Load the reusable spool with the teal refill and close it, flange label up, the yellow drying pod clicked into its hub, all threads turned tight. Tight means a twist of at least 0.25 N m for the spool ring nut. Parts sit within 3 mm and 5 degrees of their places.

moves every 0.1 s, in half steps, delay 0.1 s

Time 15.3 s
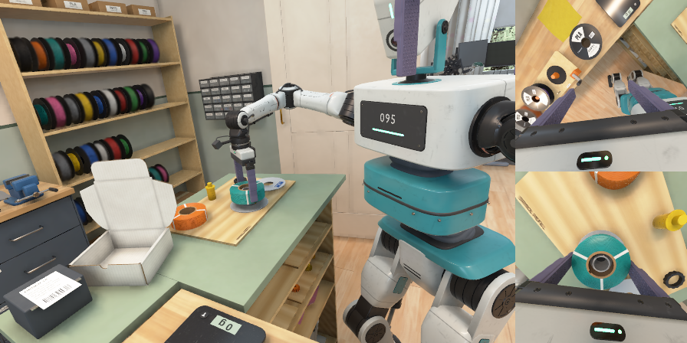C519 R480605491500600500464500593124e531529546 L555507334500600500467500594128e621475326

R500522500
R500518500
R500512500
R500506500
hold
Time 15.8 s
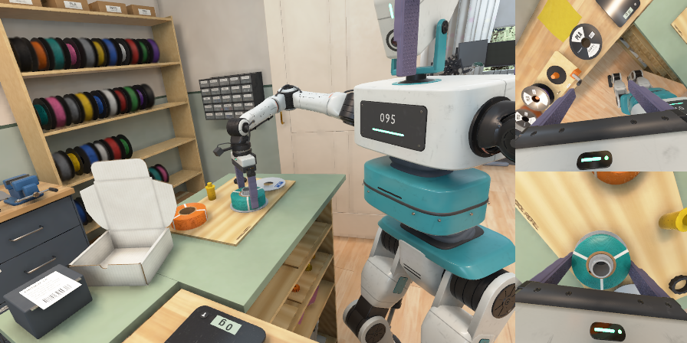C519 R480611491500600500464500593124e530531546 L555507334500600500467500594128e621475326

hold
R500502500500500500510
hold
hold
hold
hold
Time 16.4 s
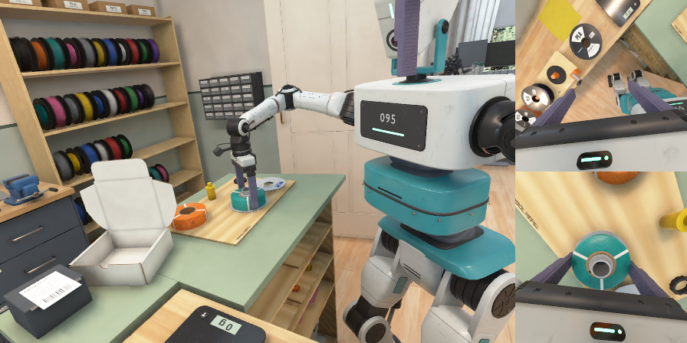C519 R480611491500600499464501593124e530531546 L555507334500600500467500594128e621475326

hold
R500496500
R500490500
R500476500
R500460500
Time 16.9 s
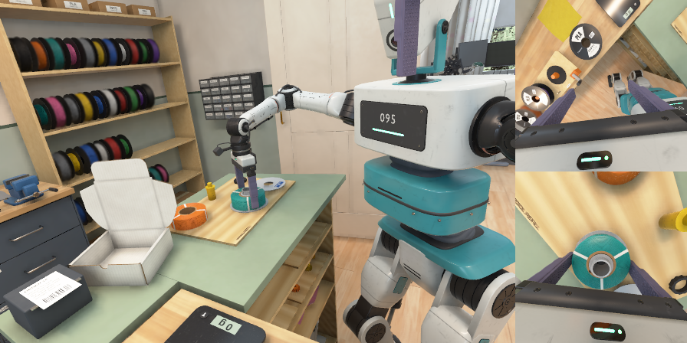C519 R480610491500600500464500593128e530531546 L555507334500600500467500594128e621475326

R501446502
R503438507500496500500
R506440520500490500489
R511454540500484498500
R516470563502474499474
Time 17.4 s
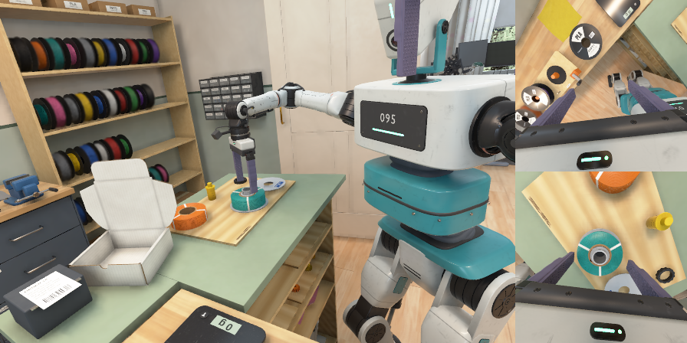C519 R481595493499600499461500592128e533530548 L555507334500600500467500594128e621475326

R518486582502466500500
R521496593500460500485
R524500598500458498500
R523504594500460498487
R521512585502462500500
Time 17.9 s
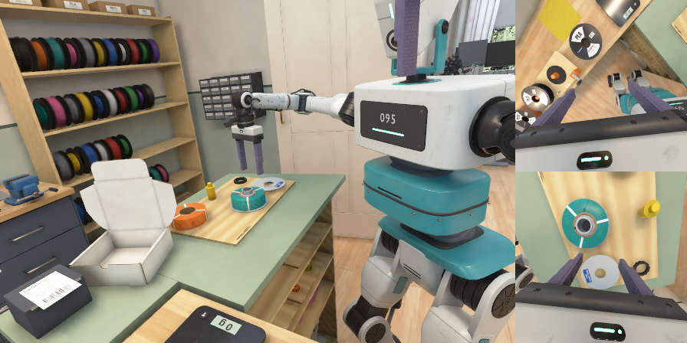C519 R487591516500600499433500574087e548540556 L555507335500600500467500594128e621475326

R518528572502468500494
R512546552502478499500e532534505
R507556530502488499500e522524503
R502556511
R500546502500498500500
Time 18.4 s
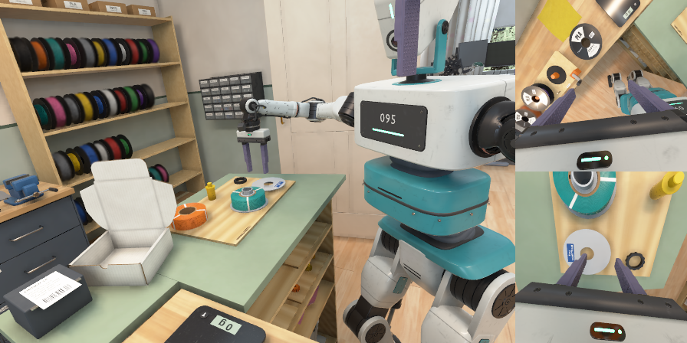C519 R491601533500600500417500555068e559549559 L555507334500600500467500594128e621476326

R500528500
R500516500
hold
R500502500
hold
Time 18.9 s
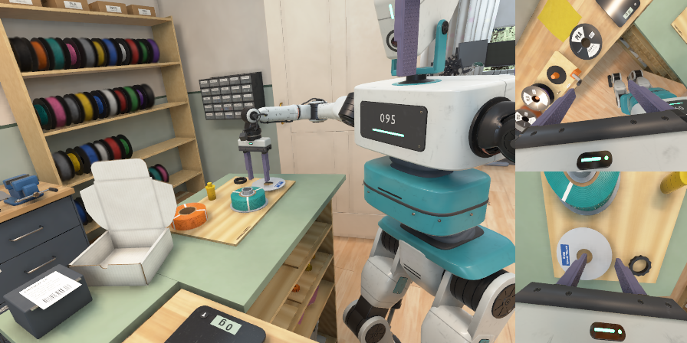C519 R491608533500600500416500554068e561550559 L555507334500600500467500594128e621476327

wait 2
R500504500
R500506500
R500512500
R500516498
R500512500
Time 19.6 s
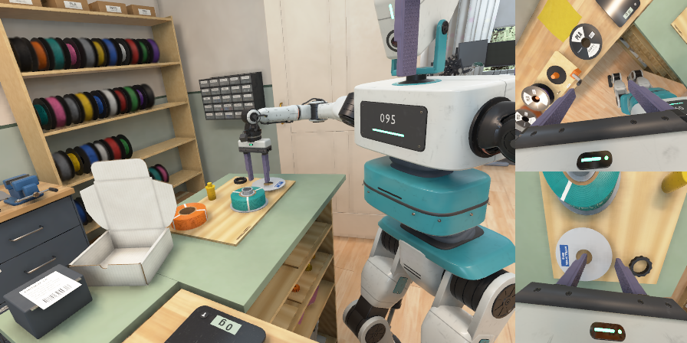C519 R491610533500600500416500554068e561550559 L555507334500600500467500594128e621476327

R500506500
R500504500
hold
hold
R500500500500500500475
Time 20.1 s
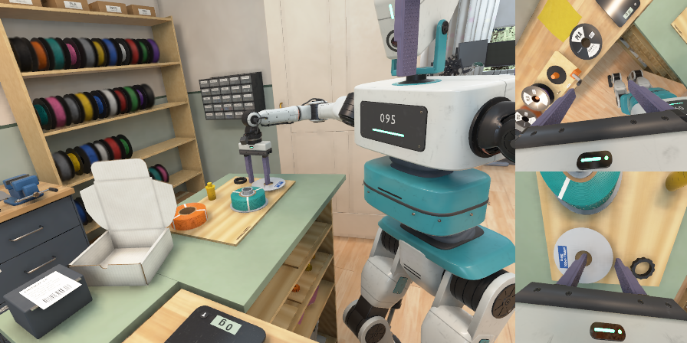C519 R491612533500600500416500554068e561549559 L555507334500600500467500594128e621476327

hold
hold
hold
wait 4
R500498500
R500490500
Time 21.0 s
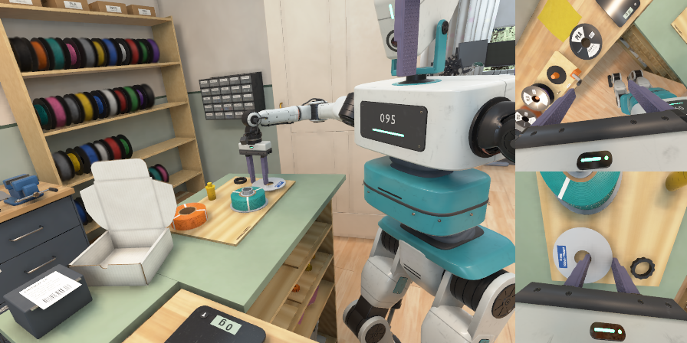C519 R491612533500600500416500554052e561550559 L555507334500600500467500594128e621476327

R500478500
R500460500
R499446498
R497436493502500500500e482498496
R493434486501500502500
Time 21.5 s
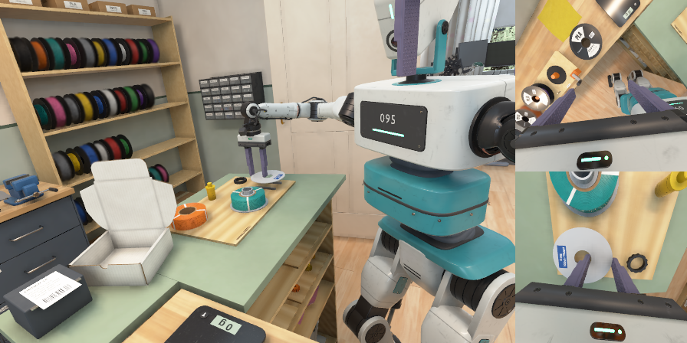C519 R491602533500600500416500555052e560549559 L555507334500600500467500594128e621476327

R483446469503500505500
R475464451505500505500
R465480432506500508500
R457490420507500512500
R454494415507500514500
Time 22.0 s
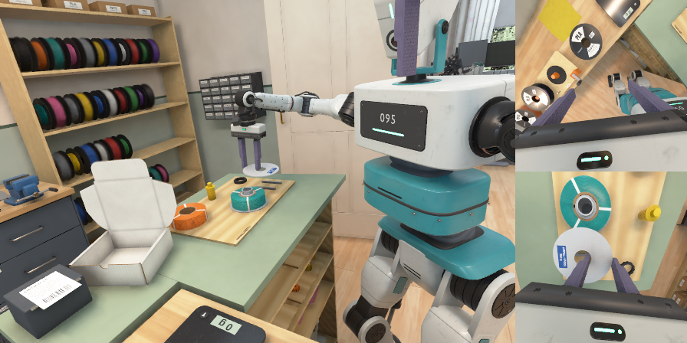C519 R484591520494600505417492554052e551542557 L555507334500600500467500594128e621475326

R457496414505500514500
R461500423505500512500
R466504434504500509500
R476510453503500507500
R484512472501500504500
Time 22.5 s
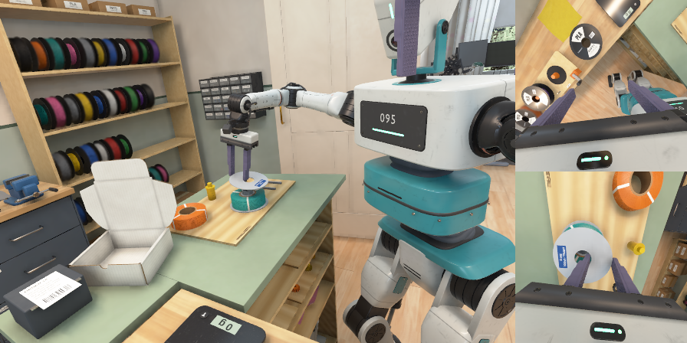C519 R473591499484598511418480554052e534530549 L555507334500600500467500594128e621475326

R493514488
R499514498
R500512500
R500508500
R500504500
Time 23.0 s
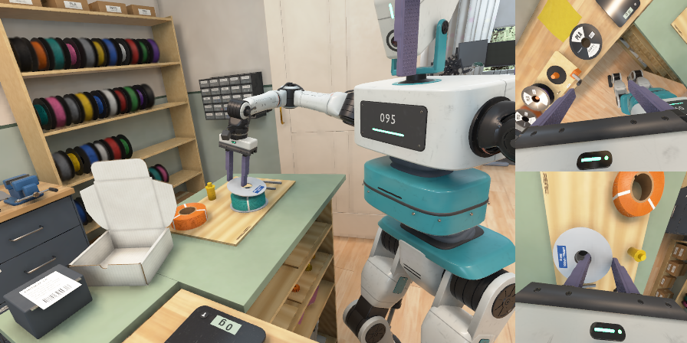C519 R471594496482598511418479554052e531529546 L555507335500600500467500594128e621475326

R500502500e502492500
hold
hold
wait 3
R502502500
R501504502
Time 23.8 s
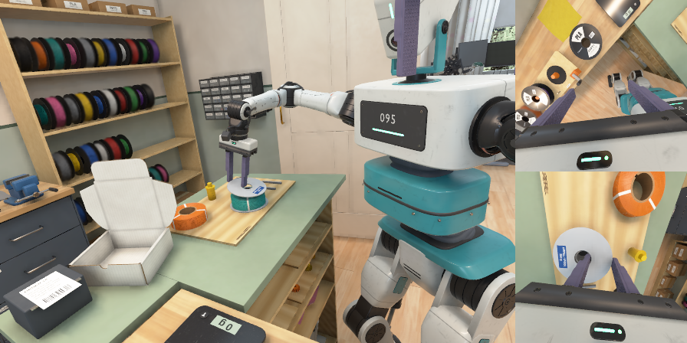C519 R471595496482598511418479554052e532528546 L555507334500600500467500594128e621475326

R500504502
R500506502
R500506502
R500506500
R500504500
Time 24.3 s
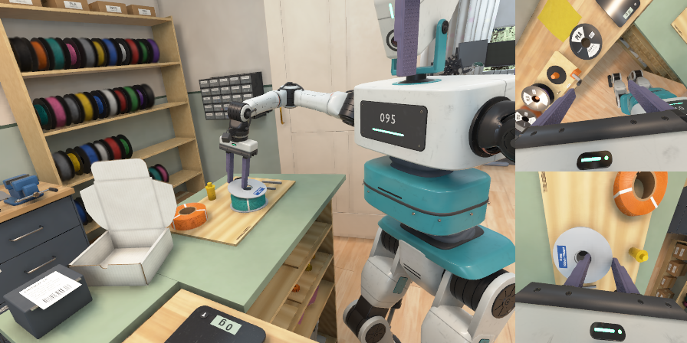C519 R471596497482598511418479554052e532529547 L555507334500600500467500594128e621475326

R498502500
hold
R500500500502500500510
R500500500502500500507
R500500500500500500500
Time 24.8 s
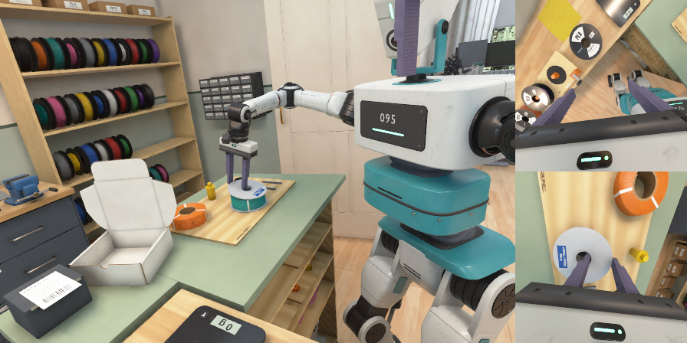C519 R471597497482598512418479554052e531529546 L555507334500600500467500594128e621475326

hold
hold
hold
hold
hold
R500492502
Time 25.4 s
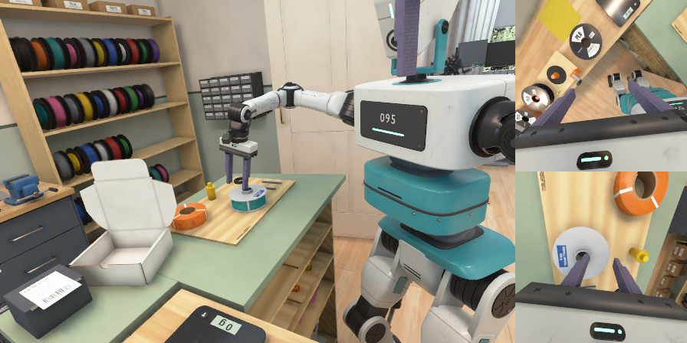C519 R471597497482598512418479554059e531529546 L555507334500600500467500594128e621475326

R501484506500496500500
R499478520499488498500
R499478539497480495504
R497484563496470493500
R497488582496458491507
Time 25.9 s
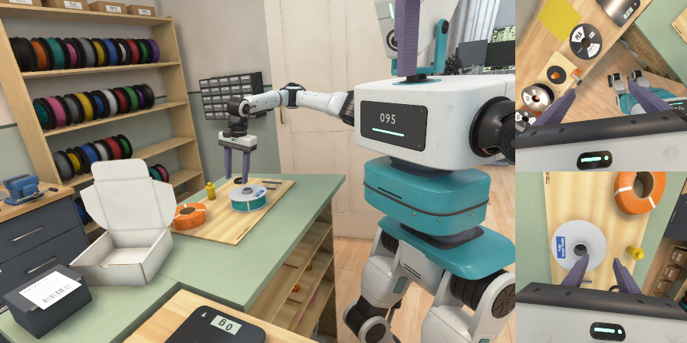C519 R471593501483598509414481547059e535531549 L555507334500600500467500594128e621475326

R496496594496452489500
R496500598498450489510
R497500600501450488500
R497502600501450488500
R498508594503452488500
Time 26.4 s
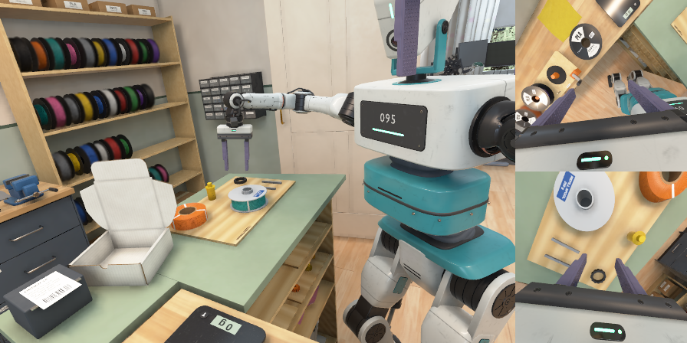C519 R470591527491600500401491505069e545538555 L555507334500600500467500594128e621475326

R498518586504456491503
R497534567504466493500
R498550545503478495500
R499556522502488499500
R498554508502496500500
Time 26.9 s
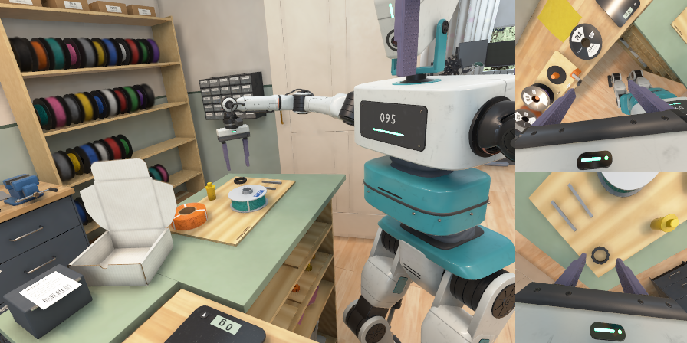C519 R470599548500600499405500470072e545538555 L555507334500600500467500594128e621475326

R500538502
R500522500
R500510500
R500504500
hold
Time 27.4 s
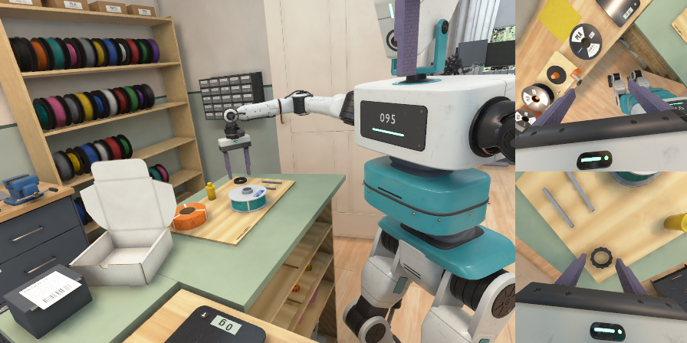C519 R470608549500600500405500468072e545539555 L555507334500600500467500594128e621475326

hold
hold
R500504500
R500508498
R500514498
R498518500
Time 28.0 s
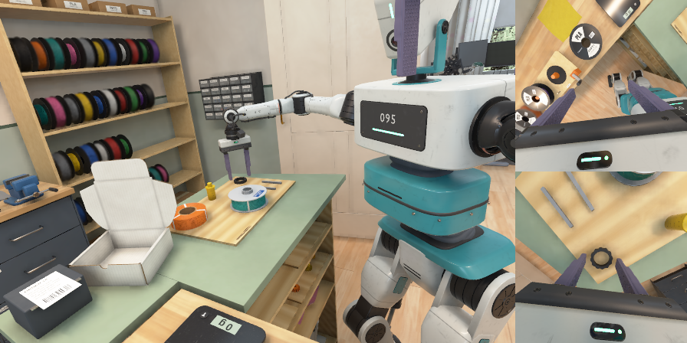C519 R470609549500600500405500468072e545539555 L555507334500600500467500594128e621475326

R498516500
R500512500500500500476
hold
hold
hold
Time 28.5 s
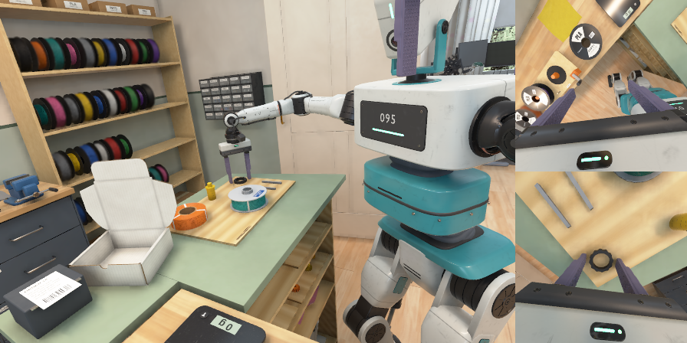C519 R470612549500600500405500468072e544539555 L555507334500600500467500594128e621475326

hold
hold
R500498500
R500490500
R500478500
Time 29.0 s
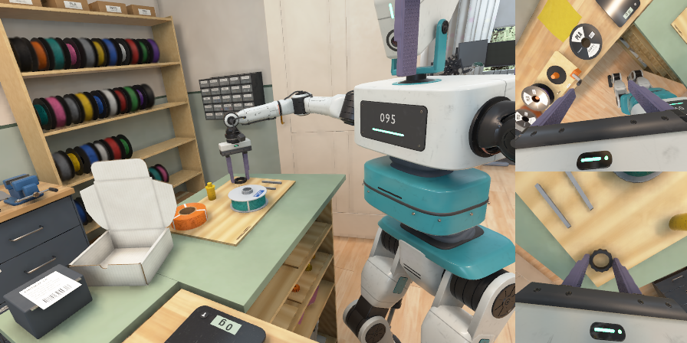C519 R470612549500600500405500468057e544539555 L555507334500600500467500594128e621475326

R500460500
R500444498
R501434494500496498500
R503430488500490498500
R505442468500474500500
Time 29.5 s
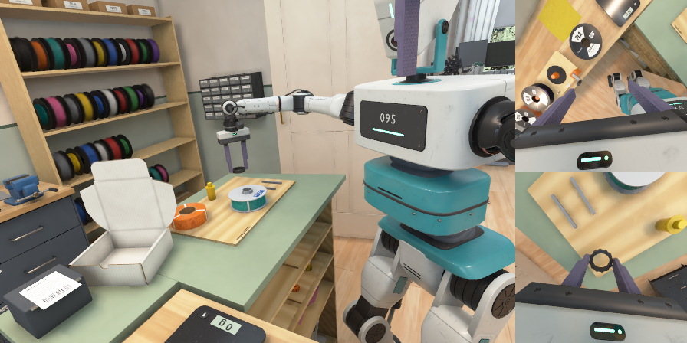C519 R470600548500600500406500467057e545538555 L555507334500600500467500594128e621475326

R508462447500458500500
R513482427500442498500
R517496411500430500500
R519502402498424500500
R519504400499422498500e484486490
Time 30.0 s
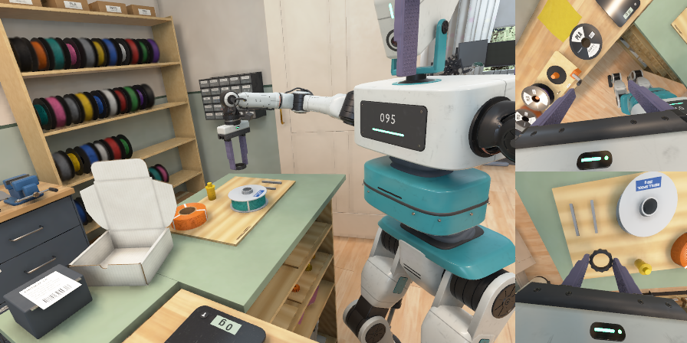C519 R473591529500600501435500424057e543537554 L555507334500600500467500594128e621475326

R519506400499422498500e478480487
R518506399498422500500e475480484
R519506404498424500500e472478481
R517506410498428500500
R514508425498442500500
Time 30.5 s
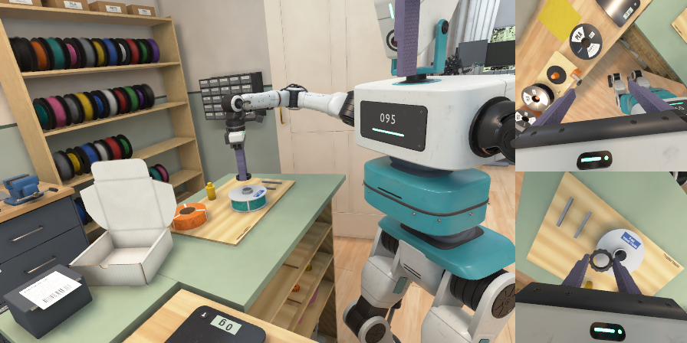C519 R478592501500600501505501400057e536532550 L555507334500600500467500594128e621475326

R511512445498458500500
R505512468498474500500
R501512486500488500500
R501510496
R500510500
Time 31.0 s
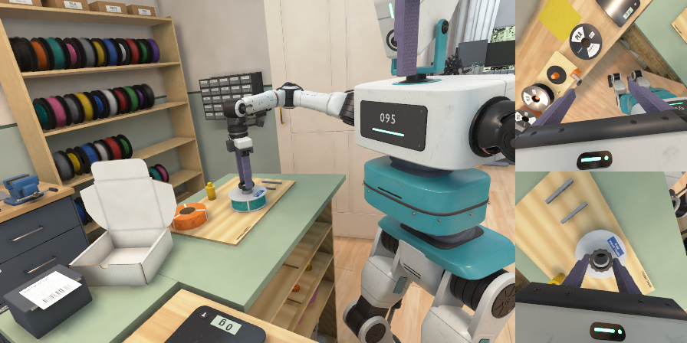C519 R480595491500600501534500406057e531529546 L555507334500600500467500594128e621475326

R500506500
R500504500
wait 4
R500500502
R500502502
R501506502
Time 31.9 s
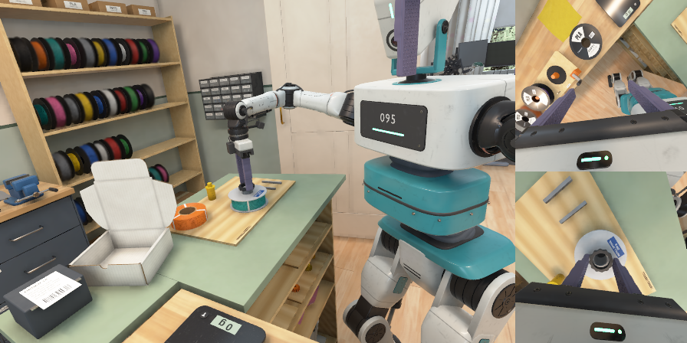C519 R480597491500600500534500406057e531529546 L555507334500600500467500594128e621475326

R501508502
R500508502
R500508500
R500506500
R500504500500508500500
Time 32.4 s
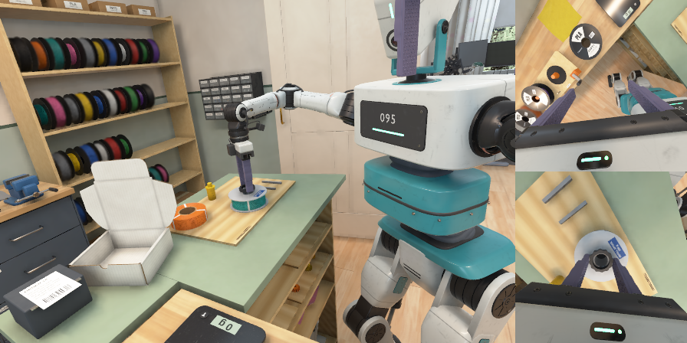C519 R480599491500600500534500406057e531530546 L555507334500600500467500594128e621475326

R500504500500548500500
R500506500500590500500
R499506498500608500500e500498500
R499506498500612500500
R499506498500614500500
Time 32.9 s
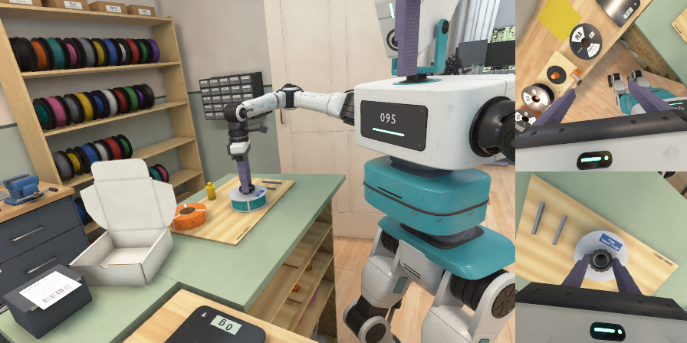C519 R480599491500600500488500401057e531530546 L555507334500600500467500594128e621475326

R498506500500614502500e502496500
R498506500500612500500
R498506500500612500500
R498506500502614500500
R498506500500614500500
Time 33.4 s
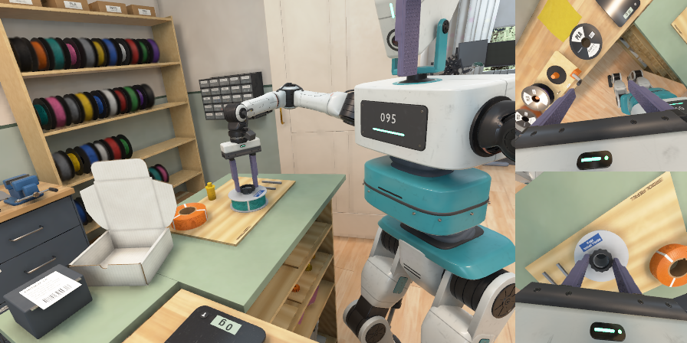C519 R480599491500600500407500463057e531530546 L555507334500600500467500594128e621475326

R498506500500612500500e502494500
R498506500500612500500
R498506500500614500500
R498506500500614500500
R498506501500612500500
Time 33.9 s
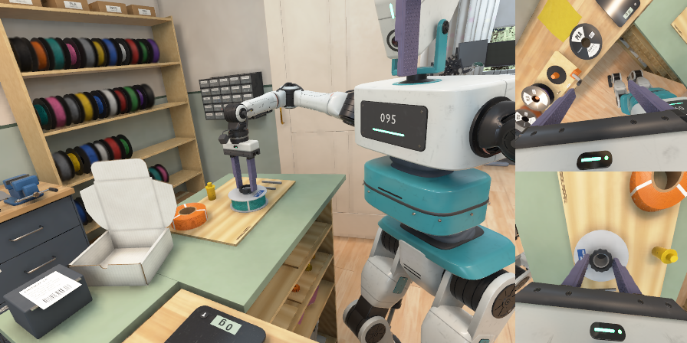C519 R480599491500600500431500572057e531529546 L555507334500600500467500594128e621475326

R500506502500612500500e502496500
R500506502502614500500
R500506502502614500500
R500506502500614500500
R500506502500614500500
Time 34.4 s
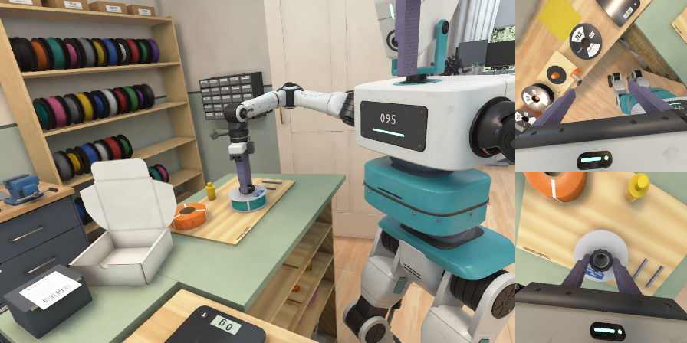C519 R480599491500600500531500595057e531529546 L555507334500600500467500594128e621475327

R500504502502612500500e499494498
R500502502500612500500
R500502500500614500500
R500500500500604498500
R500500500500564500500
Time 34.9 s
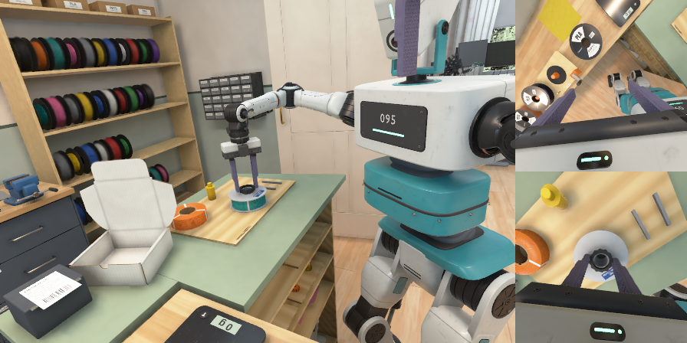C519 R480599491500600500599500517057e531529546 L555507334500600500467500594128e621476327

hold
R500500500500504498500
hold
hold
R502500500500500500512
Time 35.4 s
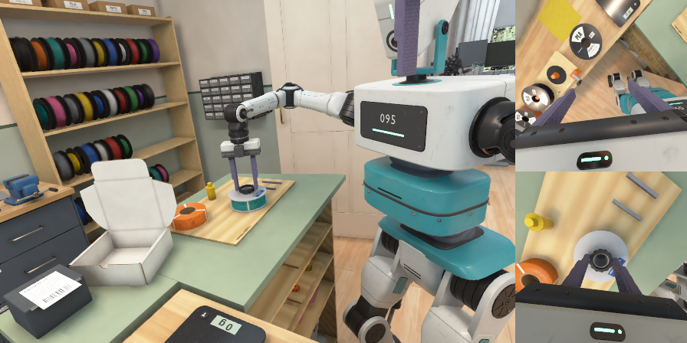C519 R480599491500600500599500488057e531529546 L555507334500600500467500594128e621476327

hold
hold
hold
R498500500500490500500
R498500500500450500500e499492498
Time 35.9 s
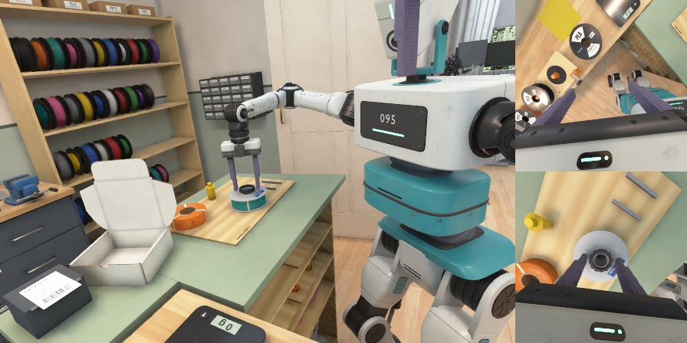C519 R480599491500600500599500488069e531529546 L555507334500600500467500594128e621476327

R500500500500406500500
R500500500500388500500
R500500500500386500500
R500500500500384500500
R500500500500384500500e499496498
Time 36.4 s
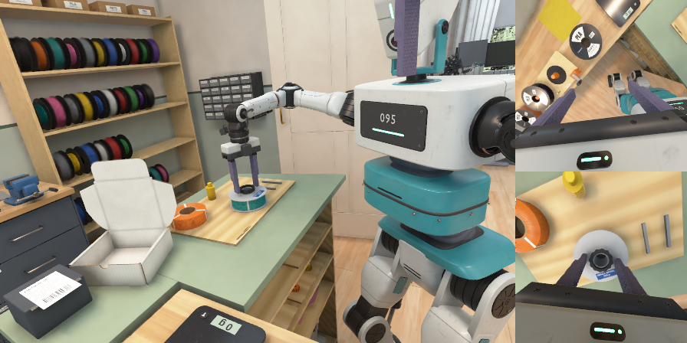C519 R480599491500600500576500565069e531529546 L555507334500600500467500594128e621475326

R500500500500384500500
R498500500500384500500
R500502500500384500500
R500500500500384500500
R500500500500384500500e499496498
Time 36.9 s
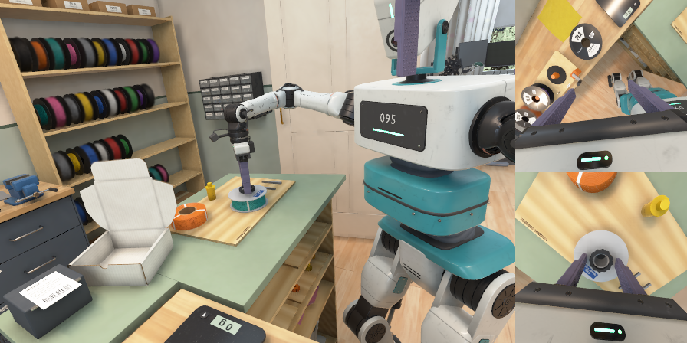C519 R480599491500600500475500597069e531530546 L555507334500600500467500594128e621475326

R500500500500384500500
R500498498500384500500
R500500500500384498500
R500500500500384498500e497498497
R500500500500386500500
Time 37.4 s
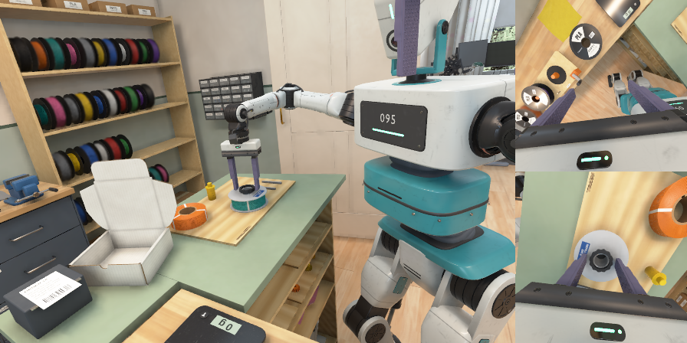C519 R480599491500600500402500519069e531530546 L555507334500600500467500594128e621475327

R500500500498386500500
R500502500500384500500e500500500
R498500500500384500500
R500498498500392500500
R500500500500434500500
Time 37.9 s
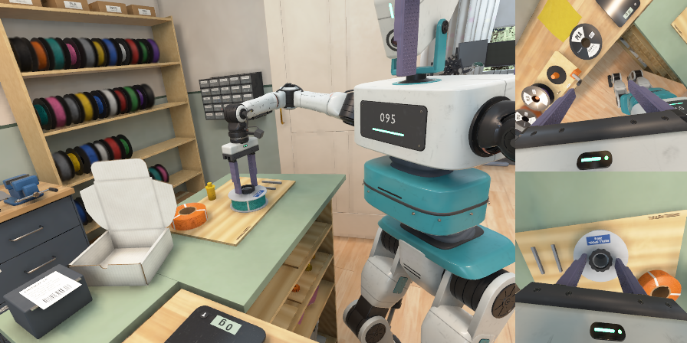C519 R480599491500600500439500421069e531530546 L555507334500600500467500594128e621475326

R500500500500478500479
hold
hold
hold
R498500500500500500500
